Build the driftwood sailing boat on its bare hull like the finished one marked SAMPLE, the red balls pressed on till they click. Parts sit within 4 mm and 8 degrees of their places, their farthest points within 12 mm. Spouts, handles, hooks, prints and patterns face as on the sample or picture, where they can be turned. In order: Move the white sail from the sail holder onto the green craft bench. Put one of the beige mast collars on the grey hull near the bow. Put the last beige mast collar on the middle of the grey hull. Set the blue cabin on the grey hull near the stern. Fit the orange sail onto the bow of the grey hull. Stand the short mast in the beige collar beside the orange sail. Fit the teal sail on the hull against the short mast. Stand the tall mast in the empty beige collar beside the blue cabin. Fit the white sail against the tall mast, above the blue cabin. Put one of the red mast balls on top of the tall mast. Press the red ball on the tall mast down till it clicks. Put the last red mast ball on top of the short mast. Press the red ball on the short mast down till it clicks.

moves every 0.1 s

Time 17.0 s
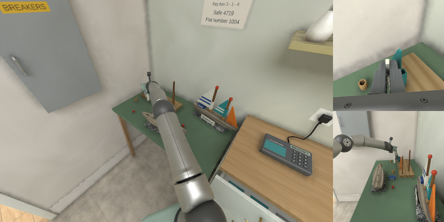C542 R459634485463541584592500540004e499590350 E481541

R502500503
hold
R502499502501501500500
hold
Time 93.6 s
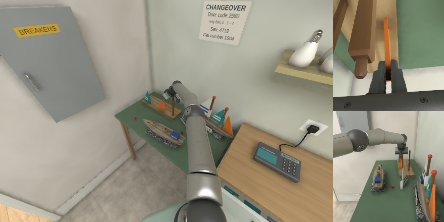C542 R497662469459583538433500426007e536603358 E481541

R495478496496509504500
R491484492492519508500
R487490488488528512500
R484494487485533515500
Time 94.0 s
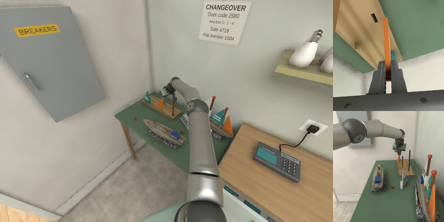C542 R493655465459582539417484447007e537592355 E481541

R484497488485534516500
R486498490485535516500e497480494
R489499492485535516500
R490501494485534517500
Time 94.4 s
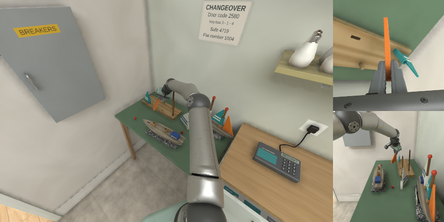C542 R487654461461582542410456503007e536583353 E481541

R491502496485534518500
R493502498486534518500
R495502500486534517500
R495503501486535518500
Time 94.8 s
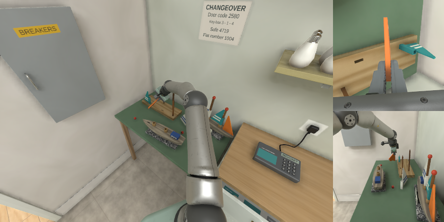C542 R484655460461581544436442549007e531579351 E481541

R495504502486535519500
R496504502486534519500
R497505503486534519500
R498506504487534520500
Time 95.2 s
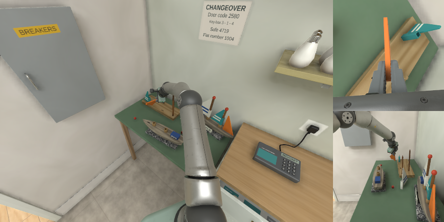C542 R482657461462579548497447585007e525578351 E481541

R499507505488534520500
R500507505488534521500
R500509506488533521500
R502511509489532521500
